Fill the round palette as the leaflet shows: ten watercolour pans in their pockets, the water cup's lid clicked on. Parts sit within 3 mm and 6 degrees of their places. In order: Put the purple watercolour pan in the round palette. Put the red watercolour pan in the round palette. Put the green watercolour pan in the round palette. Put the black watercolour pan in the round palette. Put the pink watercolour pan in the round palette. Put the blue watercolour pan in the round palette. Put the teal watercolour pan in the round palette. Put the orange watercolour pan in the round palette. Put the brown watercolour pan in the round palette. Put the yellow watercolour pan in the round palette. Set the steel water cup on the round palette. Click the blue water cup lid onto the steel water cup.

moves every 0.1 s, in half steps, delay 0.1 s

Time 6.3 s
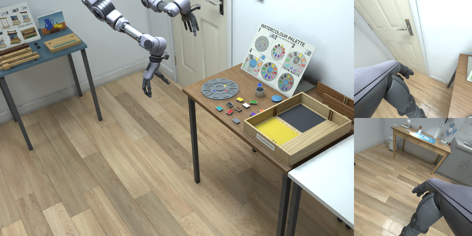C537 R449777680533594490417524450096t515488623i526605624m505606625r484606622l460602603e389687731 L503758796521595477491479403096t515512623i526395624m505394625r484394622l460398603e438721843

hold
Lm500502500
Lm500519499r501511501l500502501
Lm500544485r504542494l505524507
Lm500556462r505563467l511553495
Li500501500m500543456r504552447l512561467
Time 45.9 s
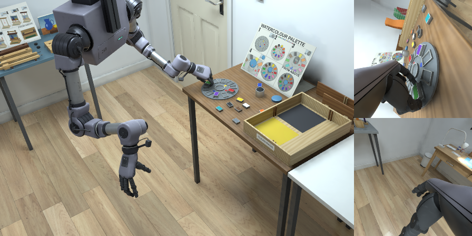C537 R434791533533594508451524416096t515488623i526605624m505606625r484606622l460602603e368763600 L517816747537582544414511550023t514481625i522431626m505455564r488458557l472461552e413745772

L500498500t501507500i501491500m500501505r500501504l500501503
L500486500t501507500i501490500m500500506r500501505l500501505
L501472497t501503500m500500506r500501506l500502505
L508466485500506500500m500500505r500501505l500501504
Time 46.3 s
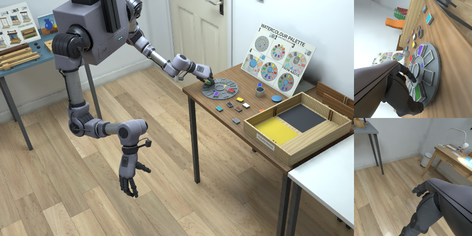C537 R434791533533594508451524416096t515488623i526605624m505606625r484606622l460602603e368763600 L517813747537582544414511550035t515488625i523421626m505456570r489459562l473462556e413744773

L516470465500514500500m500501504
L526476440500520500500r500500502l500500502
L534482421500524500500r500500501
L539488411502524499500m500500501
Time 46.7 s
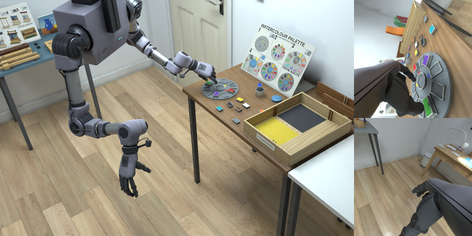C537 R434791533533594508451524416096t515488623i526605624m505606625r484606622l460602603e368763600 L522808736542582539421511561034t515487625i523420626m505457574r489460565l473463559e414748769

L539494411502524499500
L539498411500526500500
L541502410500526500500
L542508412499526498500
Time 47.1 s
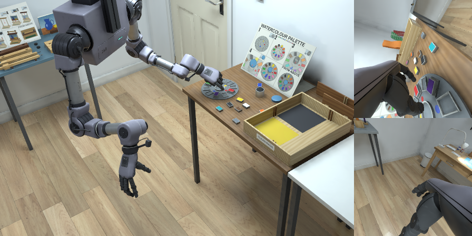C537 R434791533533594507451524416096t515488623i526605624m505606625r484606622l460602603e368763600 L531807718548582532433511574034t515487625i523420626m505457574r489460566l473463559e419758753

L539514411499526498500
L536520420502524499500
L531522430502522499500
L526526445500518500500
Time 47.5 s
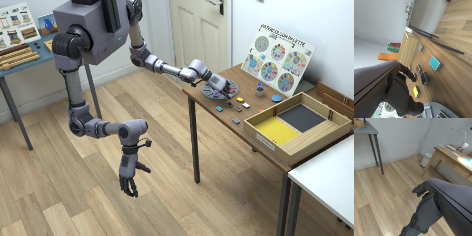C537 R434791533533594507451524416096t515488623i526605624m505606625r484606622l460602603e368763600 L539811700554581524447511584034t515487625i523420626m505457574r489460566l473463559e426763737

L517526463500512500500
L508518480
L503506490
L501500497
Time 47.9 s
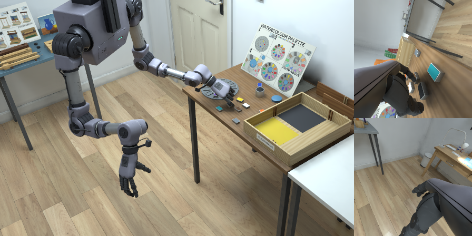C537 R434791533533594508451524416096t515488623i526605624m505606625r484606622l460602603e368763600 L541815695555581521451511587034t515487625i523420626m505457574r489460566l473463559e429764732

hold
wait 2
L500510500500502500500t500497500i500503500
L500520500t500495500i500505500
L501520502
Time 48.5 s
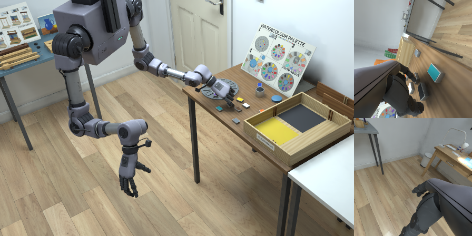C537 R434791533533594508451524416096t515488623i526605624m505606625r484606622l460602603e368763600 L541815695555581520452511587034t515487625i523420626m505457574r489460566l473463559e430764732

L500514500t500496500i500505500
L500508500t500496500i500505500
Lt500496500i500505500
Lt500495500i499505500
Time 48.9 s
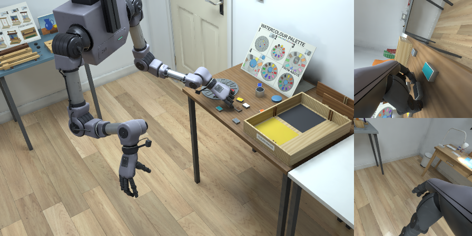C537 R434791533533594508451524416096t515488623i526605624m505606625r484606622l460602603e368763600 L541819695555581520452511587024t515481625i523428626m505457574r489460566l473463559e430764731

Lt500495500i499505500
Lt500495500i499506500
Lt501497499i500503499
Lt501493498i500507498m500500498r500499498l500500498
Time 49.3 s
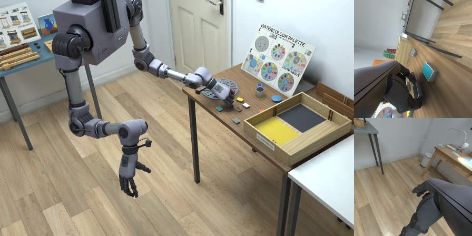C537 R434791533533594508451524416096t515488623i526605624m505606625r484606622l460602603e368763600 L541819695555581520452511587019t515478625i522431626m505457574r489460566l473463559e430764731

L500496500t501492498m500500497r500500497
L500484500t501491498i500508498m500500497l500500497
L501472502499502498500m500500497r500500497
L501470515499508498500t501492499m500500497r500500497l500500498
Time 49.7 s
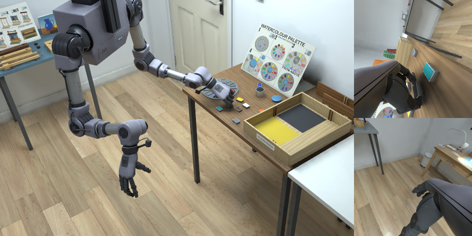C537 R434791533533594508451524416096t515488623i526605624m505606625r484606622l460602603e368763600 L541816695555581520452511587018t515477624i522431626m505456571r489460563l473462557e430764732

L498472532500514500500m500500497l500500498
L497474554501520502500m500500497r500500497l500500498
L496476569500524500500
L496482575498526501500m500500497r500499498l500499498
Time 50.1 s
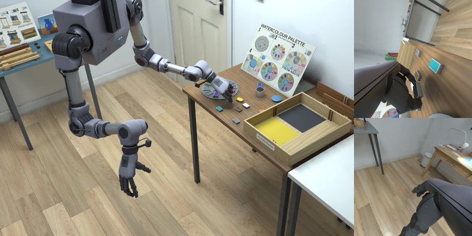C537 R434791533533594508451524416096t515488623i526605624m505606625r484606622l460602603e368763600 L541811702557581514462511592019t514478624i522432626m505456568r489460559l473462555e431759749

L495486580498528501500
L497490577500526500500
L497492577500526500500m500499499r500499499l500499499
L496496575499526503500
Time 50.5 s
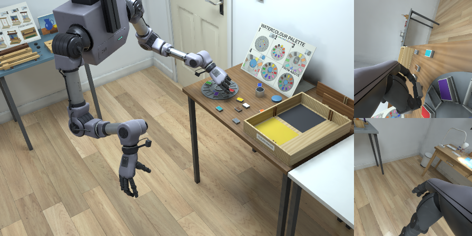C537 R434791533533594508451524416096t515488623i526605624m505606625r484606622l460602603e368763600 L540808718559580503480511597019t514478624i522432626m505456565r488459558l473462553e438745772

L498498577499524503500
L498502575501524502500
L497504571501524502500
L497504571500524500500
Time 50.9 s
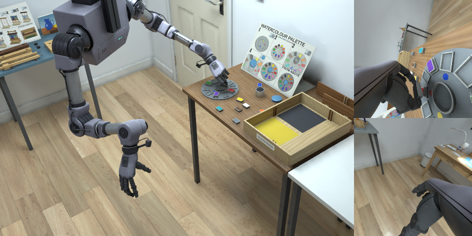C537 R434791533533594508451524416096t515488623i526605624m505606625r484606622l460602603e368763600 L539808731559581494495511599019t514478624i522432626m505455565r488458557l472461552e446730784

L500506574498524501500
L500510574498526501500
L499514566498524501500
L498516551501520502500
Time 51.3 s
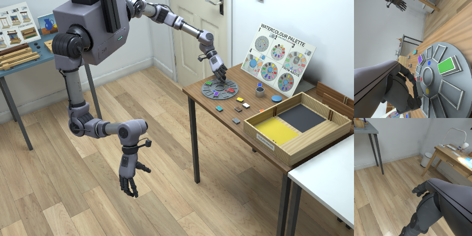C537 R434791533533594508451524416096t515488623i526605624m505606625r484606622l460602603e368763600 L538809745557581484513511599019t514478624i522432626m505455565r488458557l472461552e453722787

L498516537501514502500
L499514523
L498512511500502500500
L497508505
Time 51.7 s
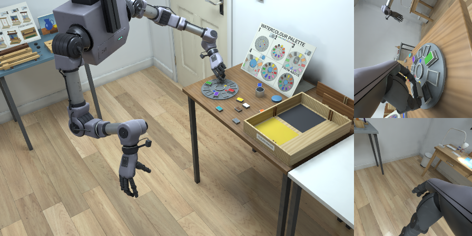C537 R434791533533594508451524416096t515488623i526605624m505606625r484606622l460602603e368763600 L538812754555581477523512597019t514478624i522432626m505455565r488458557l472461552e456726783

hold
hold
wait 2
L502500499
L502504499501498502500
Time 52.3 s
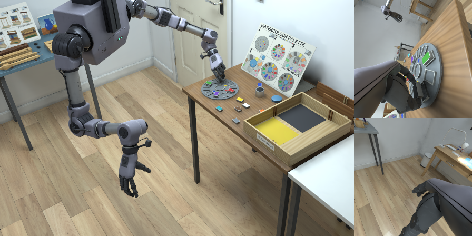C537 R434791533533594508451524416096t515488623i526605624m505606625r484606622l460602603e368763600 L538813754555581478523511597019t514478624i522432626m505455565r488458557l472461552e456726783

L501510497
L501512497501498502500
L502512499500498500500
L500512500t502492498
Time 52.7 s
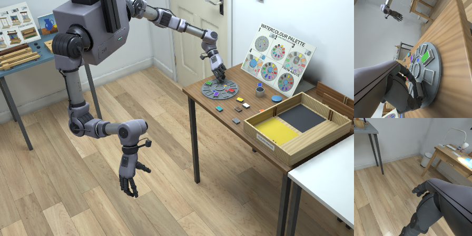C537 R434791533533594508451524416096t515488623i526605624m505606625r484606622l460602603e368763600 L538815754554581478522511597019t514478624i522432626m505455565r488458557l472461552e457728781

hold
L500502500
hold
hold
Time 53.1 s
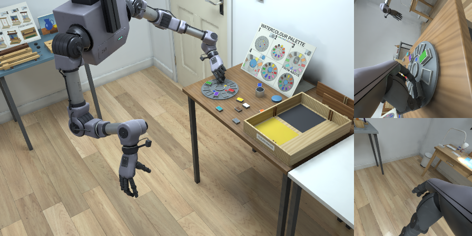C537 R434791533533594508451524416096t515488623i526605624m505606625r484606622l460602603e368763600 L538816754554581479521511597019t514478624i522432625m505455565r488458557l472461552e457729780

Lt502494499i500505499
L500502500t501498500i500502500
Lt500501500i500499500
hold
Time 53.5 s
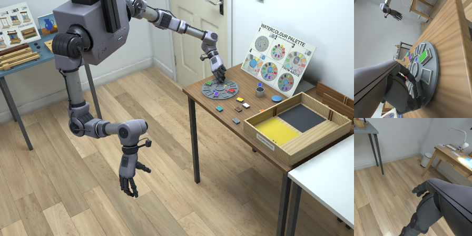C537 R434791533533594508451524416096t515488623i526605624m505606625r484606622l460602603e368763600 L538816754554581479521511597020t515478624i522431626m505455565r488458557l472461552e457729780

Lt500501500i500499500
Lt500501500i500499500
Lt500504500i500496500
L500498500t501508500i501491500m500501503r500501503l500501502
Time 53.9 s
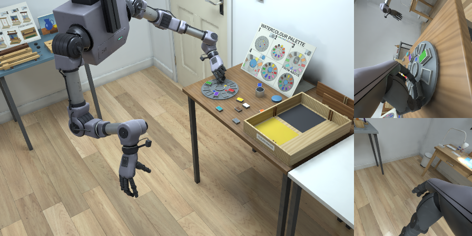C537 R434791533533594508451524416096t515488623i526605624m505606625r484606622l460602603e368763600 L538816754554581479521511597022t514480624i523430626m505455565r488458557l472461552e457729780

L500486500t501510500i501489500m500501506r500501505l500501504
L502472499498498501500t501505500i501493500m500501507r500502506l500501505
L511472496497492505500t500501500i500498500m500500506r500501505l500501505
L519482487496484508500r500500504
